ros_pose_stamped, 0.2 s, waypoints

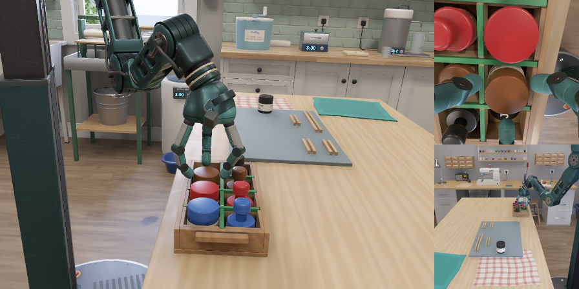R 228 -460 954, -1 0 -100, -71 71 0, 57, tips 0 -37 153, 31 18 152, -32 18 153. Base. Camera 35 -1094 1251, 30 89 -35, 95 -30 4
pose: {position: {x: 0.2283, y: -0.4599, z: 0.9541}, orientation: {x: 0.383, y: -0.924, z: 0.000, w: 0.005}}
gripper: {position: 0.0569}
thumb: {thumb_x: 0.0000, thumb_y: -0.0371, thumb_z: 0.1530}
index: {index_x: 0.0315, index_y: 0.0182, index_z: 0.1525}
middle: {middle_x: -0.0319, middle_y: 0.0184, middle_z: 0.1526}
base: {forward: 0.0000, left: 0.0000, turn_left: 0.000}

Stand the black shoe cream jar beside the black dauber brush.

pose: {position: {x: 0.2365, y: -0.4527, z: 0.9950}, orientation: {x: 0.383, y: -0.924, z: 0.002, w: 0.002}}
gripper: {position: 0.0637}
thumb: {thumb_x: 0.0000, thumb_y: -0.0400, thumb_z: 0.1530}
index: {index_x: 0.0346, index_y: 0.0203, index_z: 0.1530}
middle: {middle_x: -0.0349, middle_y: 0.0204, middle_z: 0.1526}
base: {forward: 0.0000, left: 0.0000, turn_left: -0.001}
